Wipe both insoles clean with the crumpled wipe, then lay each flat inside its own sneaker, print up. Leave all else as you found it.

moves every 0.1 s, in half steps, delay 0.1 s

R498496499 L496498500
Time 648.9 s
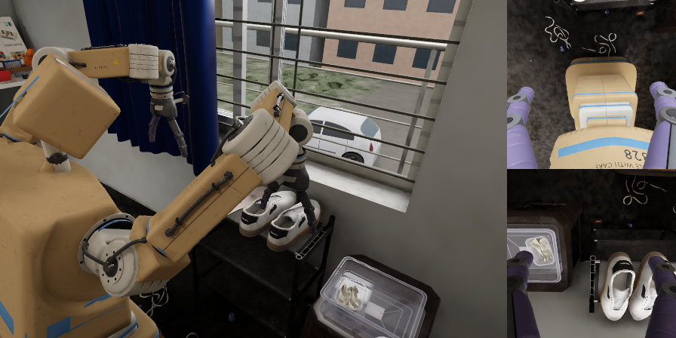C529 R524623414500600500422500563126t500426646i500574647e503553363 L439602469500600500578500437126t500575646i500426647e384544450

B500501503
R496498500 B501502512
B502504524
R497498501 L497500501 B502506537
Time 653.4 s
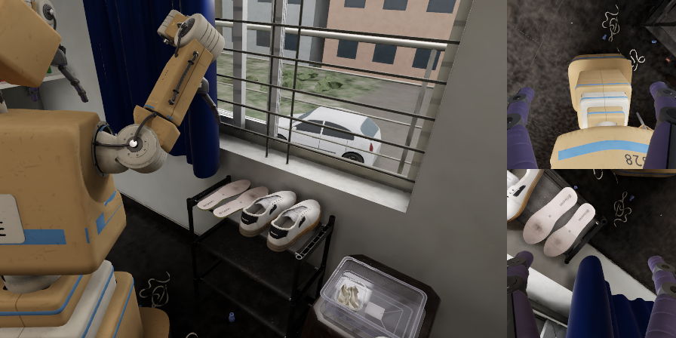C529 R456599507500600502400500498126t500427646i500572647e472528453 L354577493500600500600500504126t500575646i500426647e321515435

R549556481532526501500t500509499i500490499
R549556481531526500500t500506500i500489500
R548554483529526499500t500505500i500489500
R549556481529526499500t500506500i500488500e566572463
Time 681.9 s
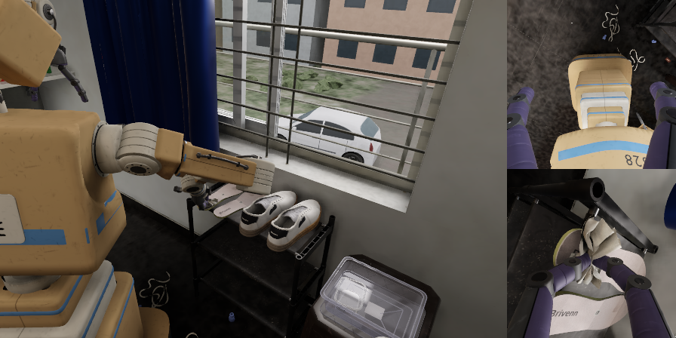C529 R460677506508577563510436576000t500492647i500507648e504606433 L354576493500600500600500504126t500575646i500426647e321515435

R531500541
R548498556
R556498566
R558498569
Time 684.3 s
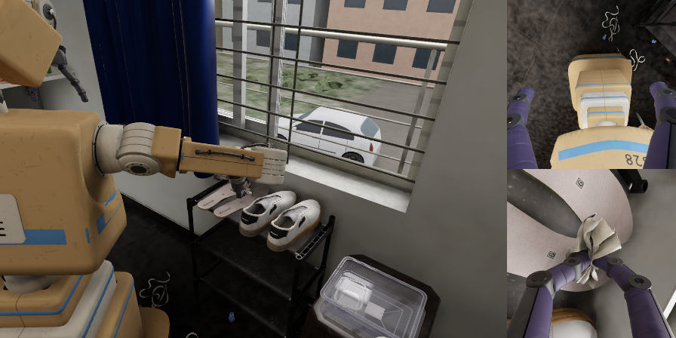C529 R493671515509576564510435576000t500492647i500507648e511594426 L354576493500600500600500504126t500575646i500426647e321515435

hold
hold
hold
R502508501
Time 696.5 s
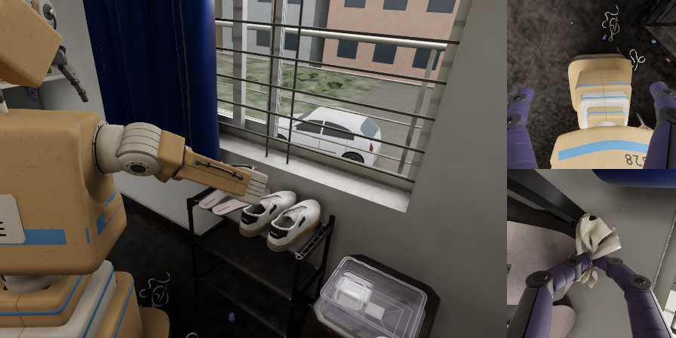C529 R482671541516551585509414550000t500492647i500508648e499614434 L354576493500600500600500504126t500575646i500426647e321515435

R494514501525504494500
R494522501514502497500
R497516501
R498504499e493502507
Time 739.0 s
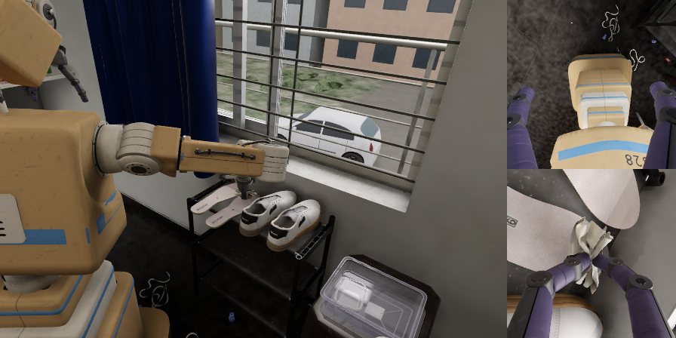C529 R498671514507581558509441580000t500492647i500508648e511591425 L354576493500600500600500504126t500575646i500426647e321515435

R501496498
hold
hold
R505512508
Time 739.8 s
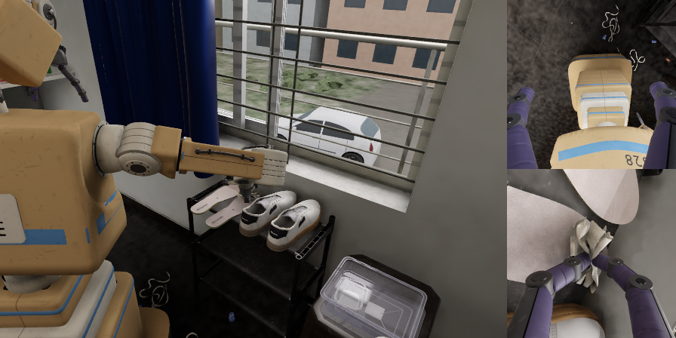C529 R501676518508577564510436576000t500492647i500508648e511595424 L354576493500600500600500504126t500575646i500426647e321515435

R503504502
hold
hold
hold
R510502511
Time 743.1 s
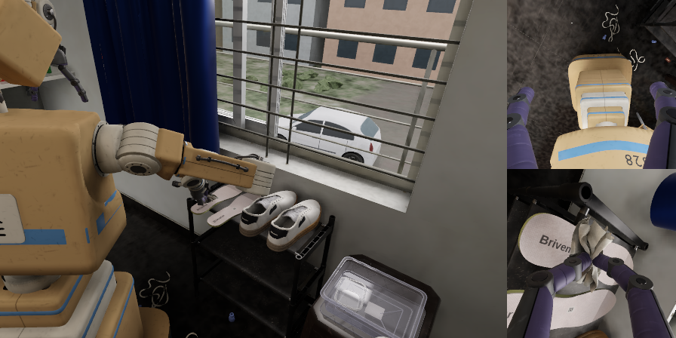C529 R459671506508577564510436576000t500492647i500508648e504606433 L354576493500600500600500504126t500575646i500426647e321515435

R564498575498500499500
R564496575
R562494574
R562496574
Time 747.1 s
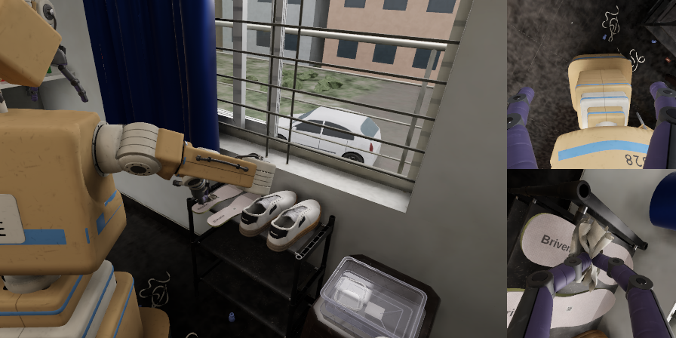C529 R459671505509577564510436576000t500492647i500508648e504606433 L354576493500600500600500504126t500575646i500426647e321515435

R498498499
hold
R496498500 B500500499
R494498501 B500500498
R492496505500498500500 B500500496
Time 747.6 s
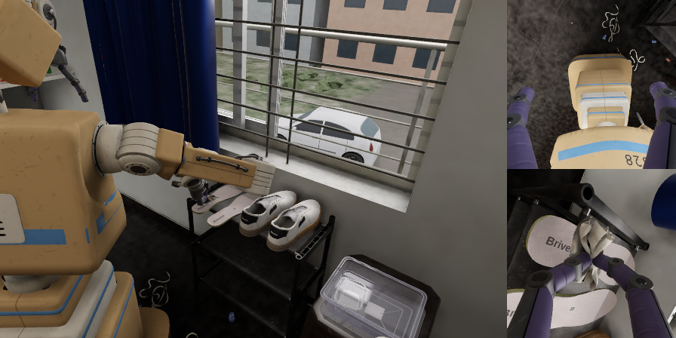C529 R459671505508577563510436576000t500492647i500508648e504607433 L354576493500600500600500504126t500575646i500426647e321515435

R490496505 B500500494
R487496506500496500500 B501500492
R485496509500496500500 B501500491
R481496512500496500500 B501500489
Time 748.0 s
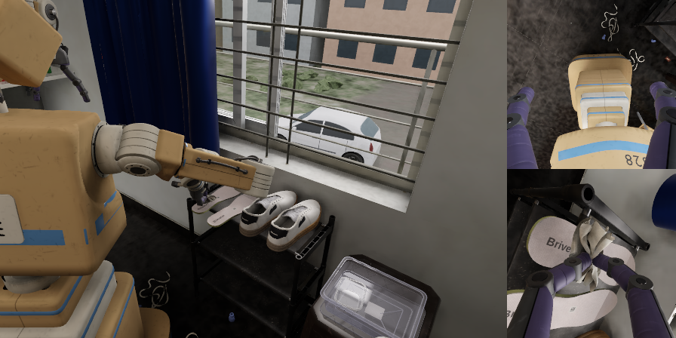C529 R459671505508577563510436576000t500492647i500508648e503608433 L356576494500600500600500502126t500575646i500426647e322515436

R478496512500496500500 B501499487
R475496513500494500500 B501499486
R475496513500494500500 B501500485
R472496515500494500500 B501500483
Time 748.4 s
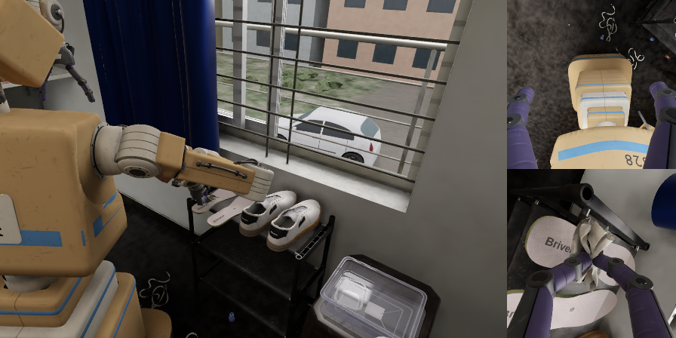C529 R459671505508577563510436577000t500492647i500508648e502610431 L360576495500600500600500499126t500575646i500426647e324515439

R469496519500492500500 B501500482
R469496519500492500500 B501500481
R467496519502492501500 B501499479
R464496520502492501500 B501499478
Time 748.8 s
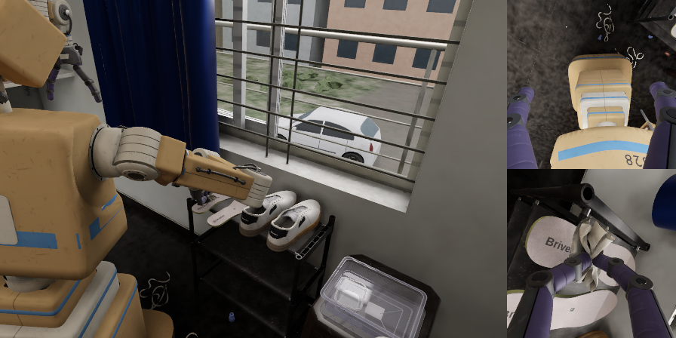C529 R459671505508577563510437577000t500492647i500508648e501613429 L365576495500600500600500494126t500575646i500426647e326515441

R463496522500490500500e480508528 B501500478
R460494522501490498500e478506531 B501500477
R459494524501490498500 B502499476
R460496522500490500500 B502499475
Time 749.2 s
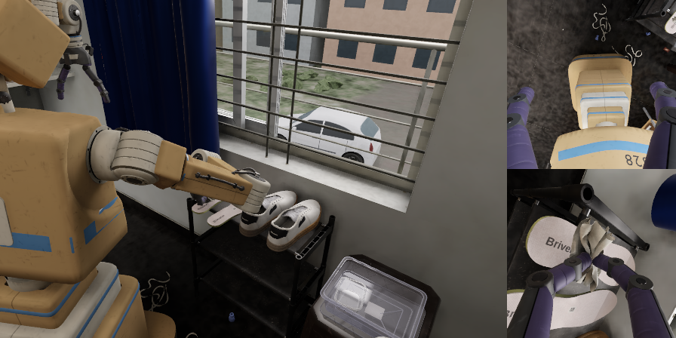C529 R459671505508577563510436576000t500492647i500508648e500615427 L372576496500600500599500487126t500575646i500426647e329515445

R461498525500490500500 B501499475
R459496524500490500500 B501500475
R459494524500490500500 B502500475
R458496526500490500500 B502500474
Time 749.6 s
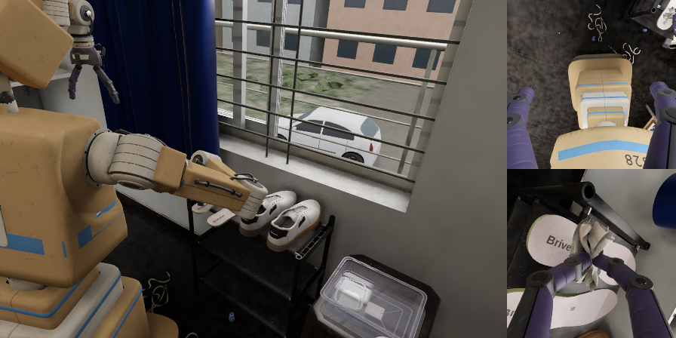C529 R459671505508577563510436576000t500492647i500508648e497617424 L380576496500600500598500480126t500575646i500426647e334515448

R459496524500490500500 B501499475
R460496522500490500500 B501499475
R460496522500490500500 B502499475
R460496522502492501500 B502500476
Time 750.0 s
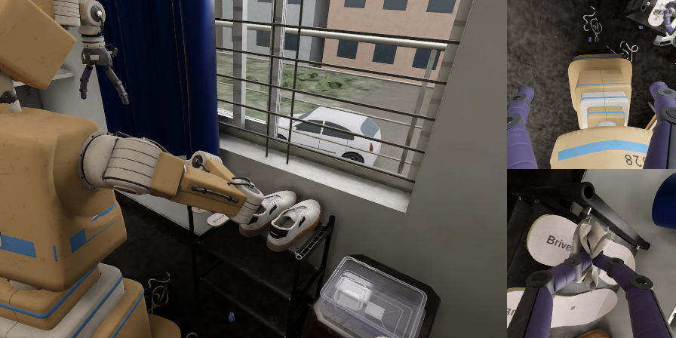C529 R460671504508577563510437577000t500492647i500508648e495618421 L388576496500600500596500473126t500575646i500426647e338515452

R462496523502492501500e483498527 B501500476
R462494523500490500500 B501499477
R466496521500490500500 B501499478
R466496521500492500500 B501500478
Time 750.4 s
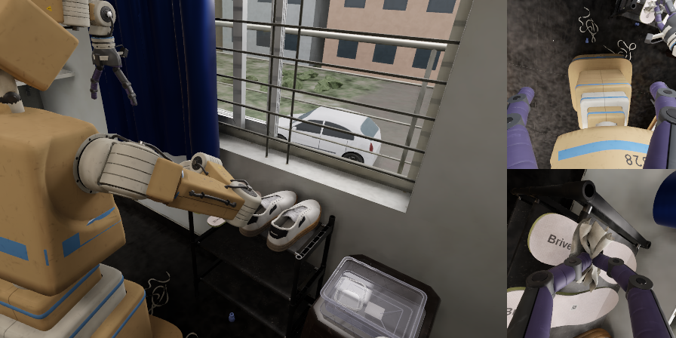C529 R460671504509577563511436576000t500492647i500508648e493619419 L395576496500600500594500466126t500575646i500426647e343515454

R464496520500492500500 B501500479
R468496518501492498500 B502500481
R471496517501492498500 B502499482
R473496516500494500500 B501499483
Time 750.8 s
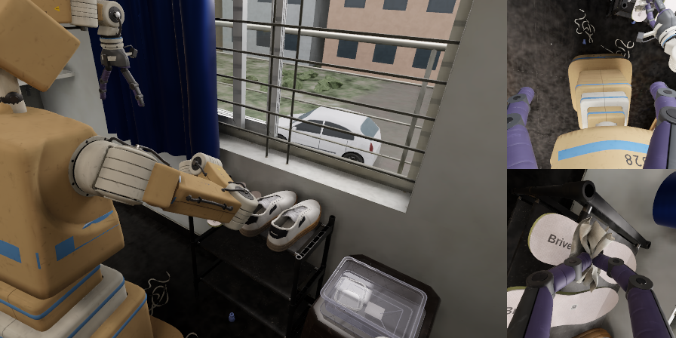C529 R460671504509577563511436576000t500492647i500508648e491619416 L401576495500600500592500460126t500575646i500426647e347515457

R474496515500494500500 B500500485
R475496513500494500500 B501500486
R478496512500496500500 B501500488
R484498511500496500500 B501500489
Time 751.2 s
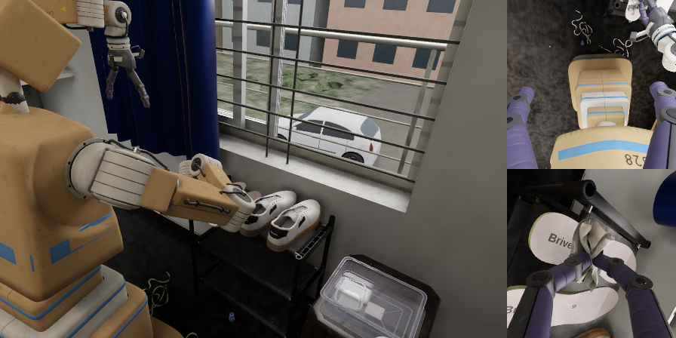C529 R460671504509577563511436576000t500492647i500508648e490619415 L406576493500600500590500456126t500575646i500426647e350515458

R485496509 B500500490
R487496506502498501500 B500500492
R488496504502498501500 B500500494
R492498502500498500500 B501500496
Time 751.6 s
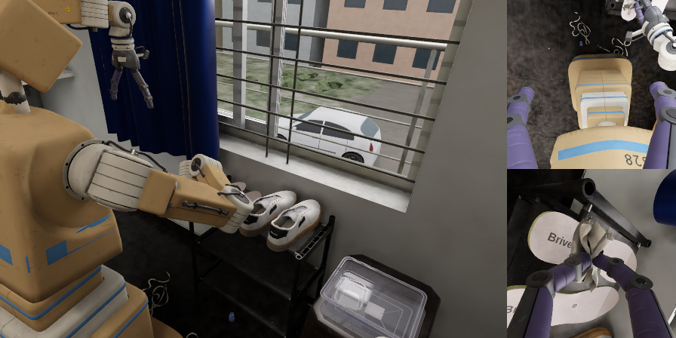C529 R460671504509577563512436576000t500492647i500508648e488619414 L409576493500600500589500454126t500575646i500426647e352515459

hold
R497496501
hold
hold
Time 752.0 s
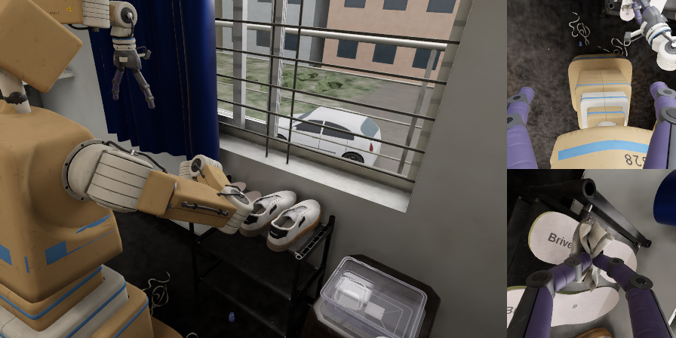C529 R460671504509577563512436576000t500492647i500508648e488620414 L410576493500600500588500453126t500575646i500426647e352515459

hold
R470500465500508500500
R440504430500516500500
R427506414501518498500
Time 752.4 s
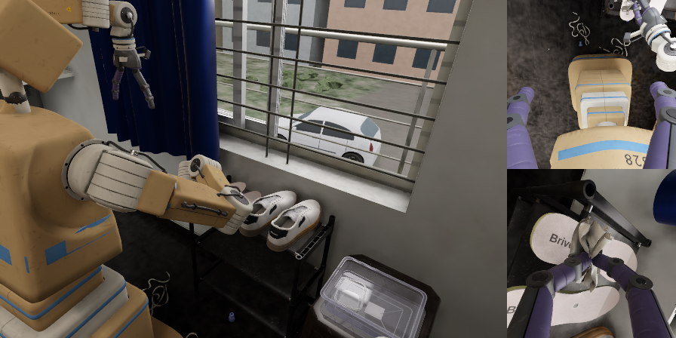C529 R458671501510577563513436576000t500492647i500508648e487621413 L410576493500600500588500453126t500575646i500426647e352515459

R430508420501518498500
R450522445501514498500e467528496
R470540472501510498500e510480518
R493552493498506499500e534452533
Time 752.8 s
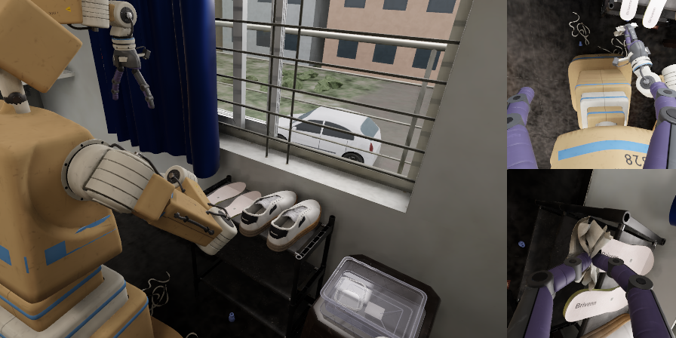C529 R445674486517576562521435573000t500492647i500508648e479631409 L410576493500600500588500453126t500575646i500426647e352515459

R505556503
R515540514
R521524523
R524510529
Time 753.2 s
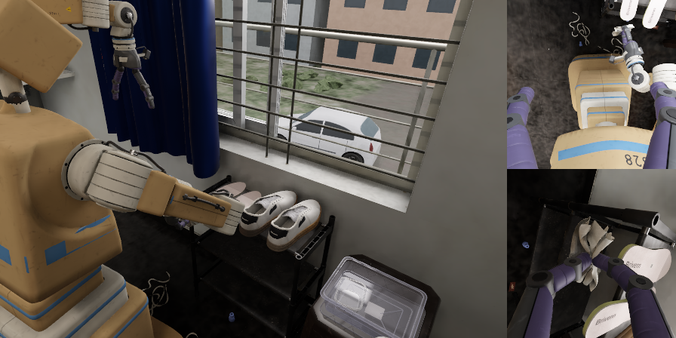C529 R445685487520577561523436573000t500492647i500508648e484622415 L410576493500600500588500453126t500575646i500426647e352515459

R526502533
R525498532
R521496530e503482514
R511496516
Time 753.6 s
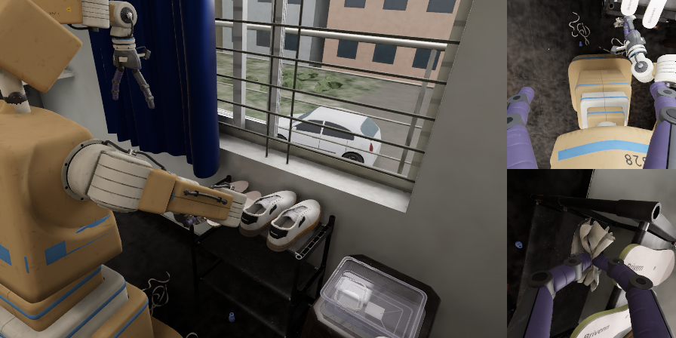C529 R451687494520577561523436573000t500492647i500508648e486619417 L410576493500600500588500453126t500575646i500426647e352515459

R499496497
R479496466
R463496439
R463498423
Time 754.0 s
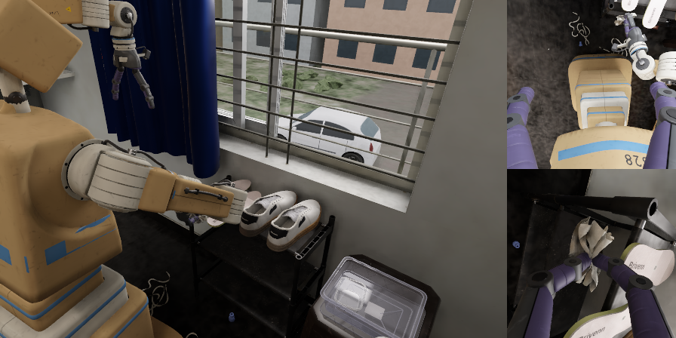C529 R451687493519577561523436573000t500492647i500508648e486618417 L410576493500600500588500453126t500575646i500426647e352515459

R482498420
R517498428e539482472
R550500439e557452477
R569500446e565436475
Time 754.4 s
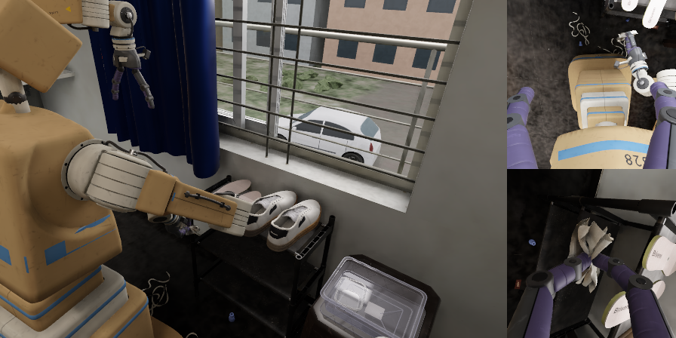C529 R448687477519577561523436573000t500492647i500508648e490620410 L410576493500600500588500453126t500575646i500426647e352515459

R569500451
R545498469500500500500
hold
R501498498
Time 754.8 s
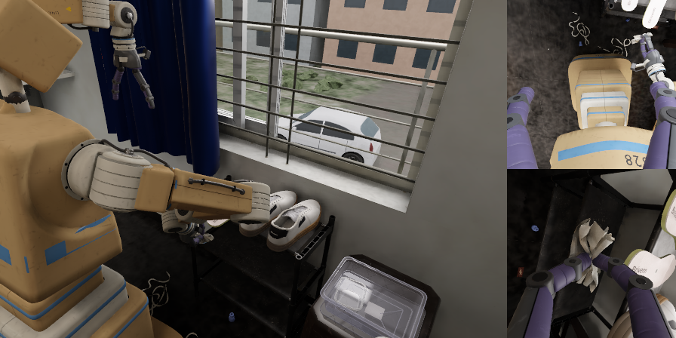C529 R461687468519577561523436573000t500492647i500508648e501608406 L410576493500600500588500453126t500575646i500426647e352515460

hold
R502498501
R514498518
R528498534
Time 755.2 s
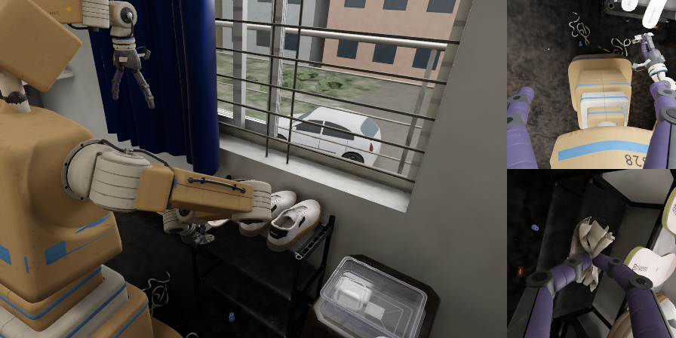C529 R461687468519577561523436573000t500492647i500508648e502608405 L410576493500600500588500453126t500575646i500426647e352515460

R534496540
R530496538e501488510
R529496537e500488514
R526496533t500523487i500466479e500490512
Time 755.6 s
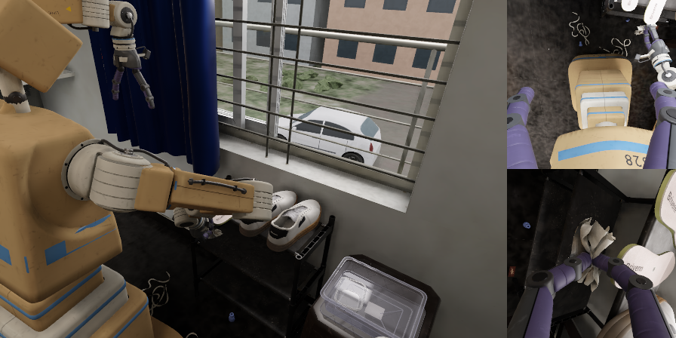C529 R467687475519577561523436573000t500492647i500508648e502606406 L410576493500600500588500453126t500575646i500426647e352515459

R521496527t500517491i500474486
R511496516t500516492i500476488
R493496496
R478492479
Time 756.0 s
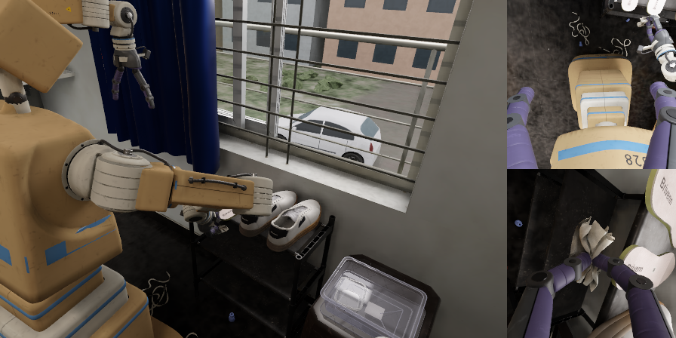C529 R472687481519577561523436573000t500492647i500508648e502605407 L410576493500600500588500453126t500575646i500426647e352515459

R471474479
R469454490t500517492i500475487
R473440502t500518490i500473485e491496518
R478436512t500521489i500470483e485492531
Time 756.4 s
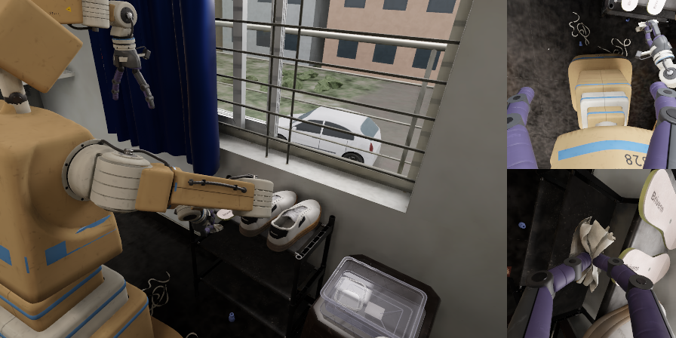C529 R467682478519577561523436573000t500492647i500508648e502606407 L410576493500600500588500453126t500575646i500426647e352515459

R479442534499496497500t500523487i500467480
R478456554499492497500t500525485i500464477
R476476572500488500500t500526485i500463476
R474490583500484500500
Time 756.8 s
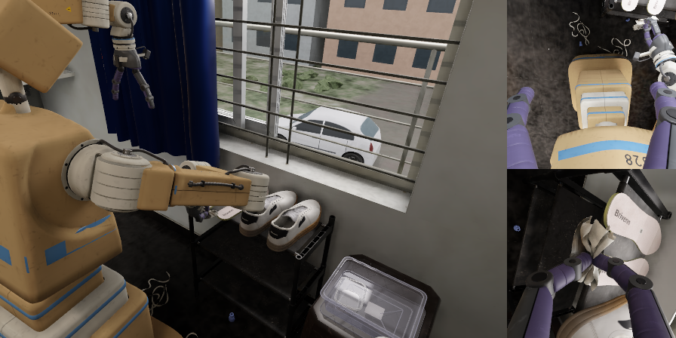C529 R463671484518576562520435574000t500492647i500508648e499604414 L410576493500600500588500453126t500575646i500426647e352515459

R474494590500482500500
R476494584500482500500e469484542
R483494553
R492494521
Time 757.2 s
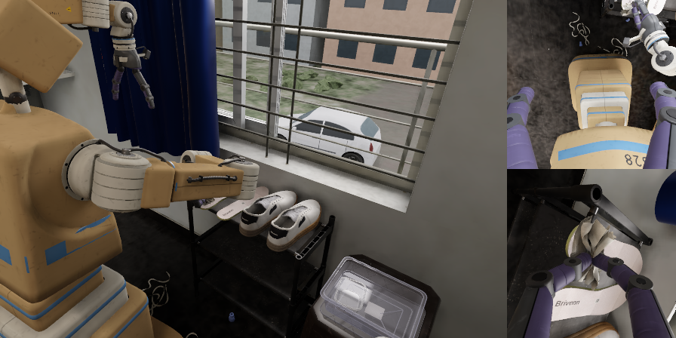C529 R457671502510577563512436576000t500492647i500508648e492601423 L410576493500600500588500453126t500575646i500426647e352515459

R497496501502498501500
hold
hold
R498498499
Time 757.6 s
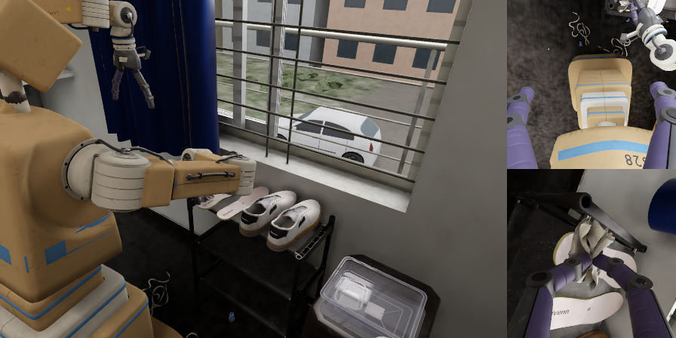C529 R457670505508577564510436576000t500492647i500508648e492600424 L410576493500600500588500453126t500575646i500426647e352515459

hold
R501500498
hold
hold
hold
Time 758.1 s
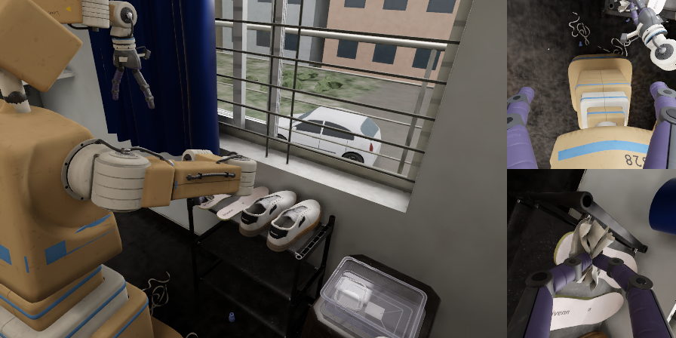C529 R457671505508577564510436576000t500492647i500508648e492601424 L410576493500600500588500453126t500575646i500426647e352515459

R498510503
R497524508
R498530511
R499526509
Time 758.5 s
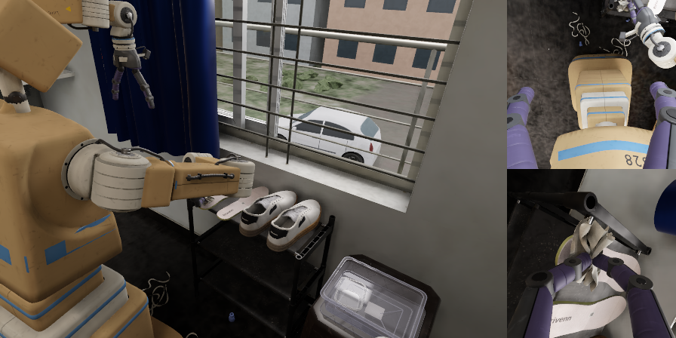C529 R457674506508577564510436576000t500492647i500508648e491602424 L410576493500600500588500453126t500575646i500426647e352515459

R498516503
hold
R498500499
hold
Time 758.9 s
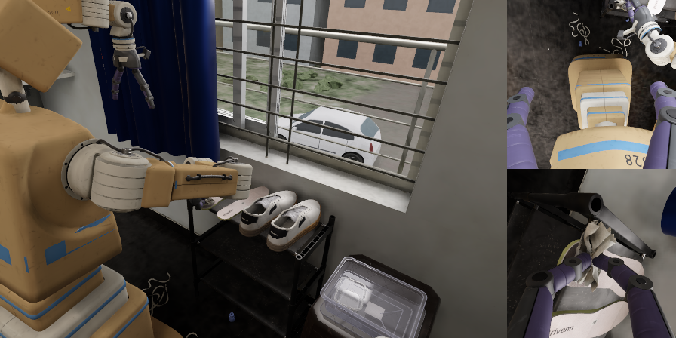C529 R457677507508576564510436576000t500492647i500508648e490604424 L410576493500600500588500453126t500575646i500426647e352515459

hold
R512500489498500499500
R521500482
R510500492
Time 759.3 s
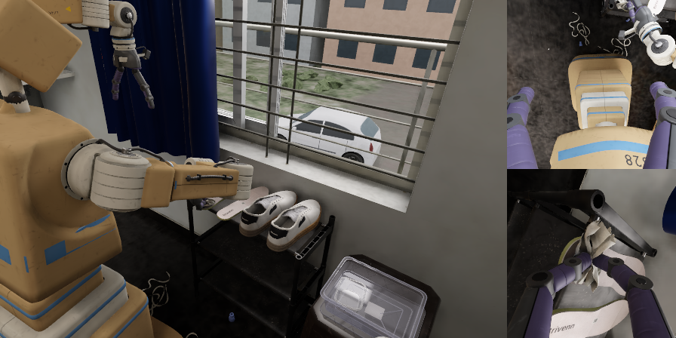C529 R458677506509577564510436576000t500492647i500508648e490604424 L410576493500600500588500453126t500575646i500426647e352515459

R494500510
R502500520
R518500523e493494512
R536500532e494488513
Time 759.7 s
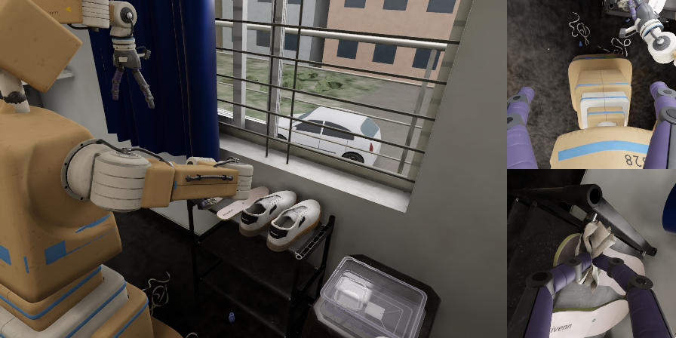C529 R459677508509577563510436576000t500492647i500508648e490604424 L410576493500600500588500453126t500575646i500426647e352515459

R543500541
R544500547
R543500548
R545500549
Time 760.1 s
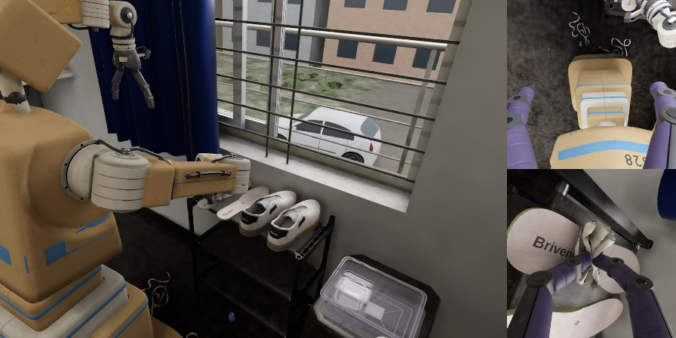C529 R468677517508577563510436576000t500492647i500508648e488602426 L410576493500600500588500453126t500575646i500426647e352515459

R545500549
R545500549
R541502544
R529502532
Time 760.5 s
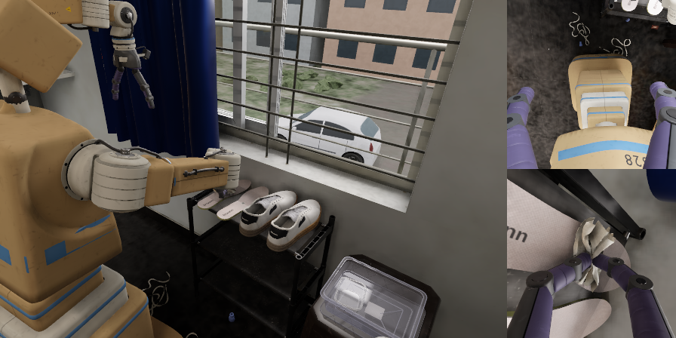C529 R477678528508577563510436576000t500492647i500508648e482601432 L410576493500600500588500453126t500575646i500426647e352515459

R519498519
R509480508
R502464497
R496454472e552470478
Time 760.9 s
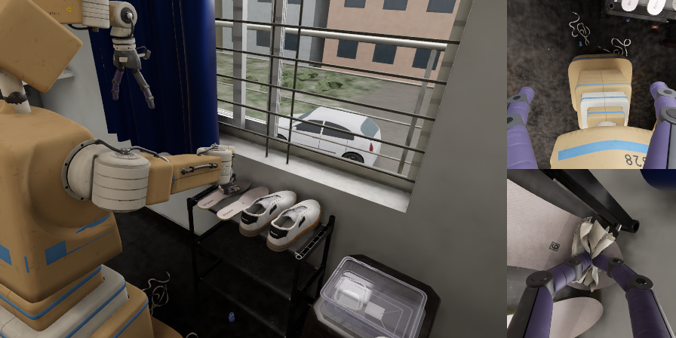C529 R481676532509577563510436576000t500492647i500508648e476601436 L410577493500600500588500453126t500575646i500426647e352515459

R493458444
R491474416
R490490399
R488502391
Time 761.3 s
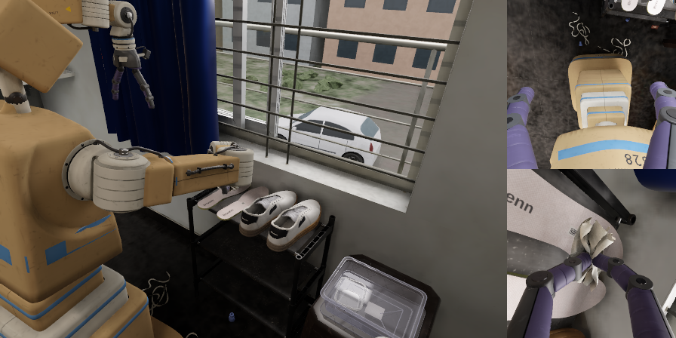C529 R479669519509577564510436576000t500492647i500508648e490596427 L410576493500600500588500453126t500575646i500426647e352515459

R487504393e554502430
R487506393e544502433
R488504398e538502436
R492502434
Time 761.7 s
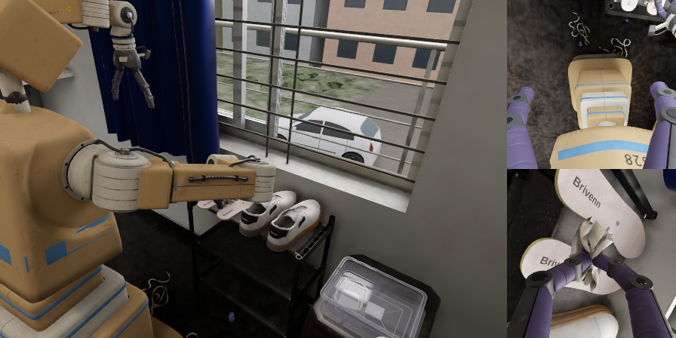C529 R477670497509577564510436576000t500492647i500508648e503597411 L410576493500600500588500453126t500575646i500426647e352515459

R495500473
hold
hold
R499510502
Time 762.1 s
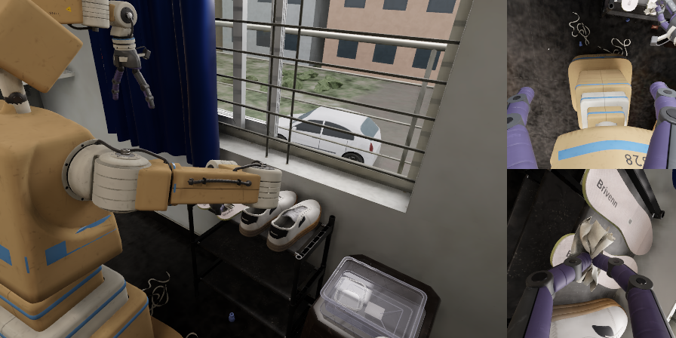C529 R477671491509577563510436576000t500492647i500508648e506597406 L410576493500600500588500453126t500575646i500426647e352515459

R501524503
R501532503
R498530503
R498518503
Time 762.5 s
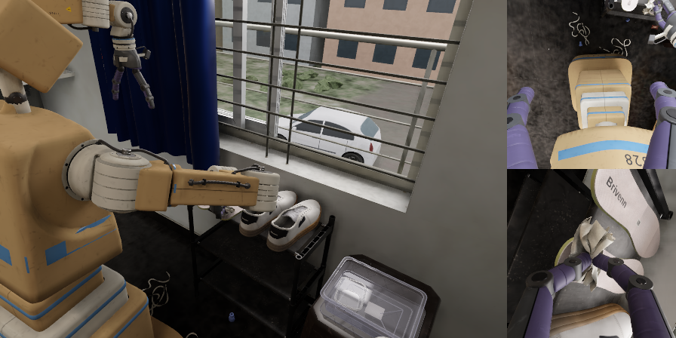C529 R477676492509577563510436576000t500492647i500508648e505599406 L410576493500600500588500453126t500575646i500426647e352515459

hold
hold
hold
hold
hold
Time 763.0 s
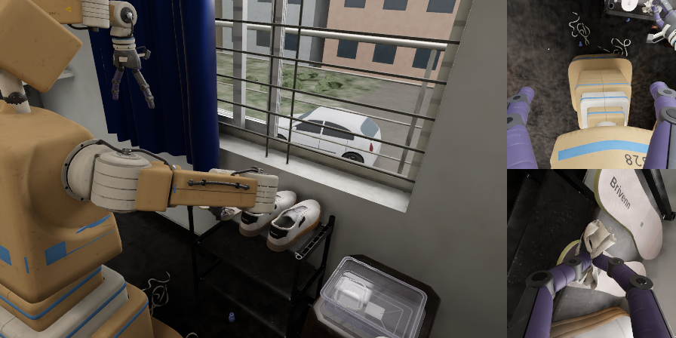C529 R477677492509577564510436576000t500492647i500508648e504601406 L410576493500600500588500453126t500575646i500426647e352515459

hold
R510500488
R519500481500498500500
R510500492
R494500506
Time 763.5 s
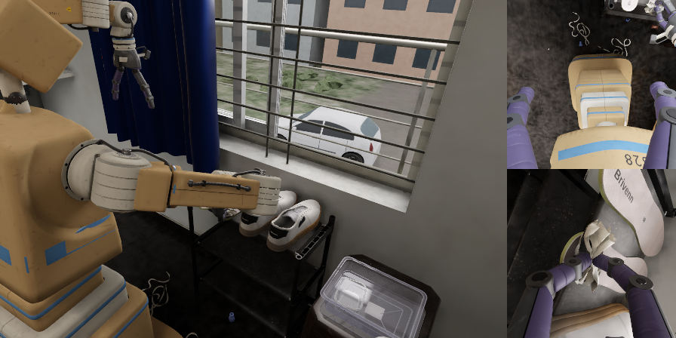C529 R479677490508577564510436576000t500492647i500508648e506601404 L410576493500600500588500453126t500575646i500426647e352515459

R496500514
R510500514
R518500513e496496510
R519500514e497492512
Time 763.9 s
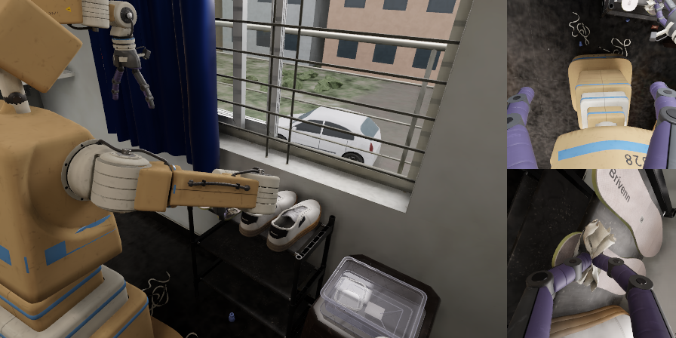C529 R480677493508577564510436576000t500492647i500508648e505601405 L410576493500600500588500453126t500575646i500426647e352515459

R513500513
R509498508
R505482503
R503460499
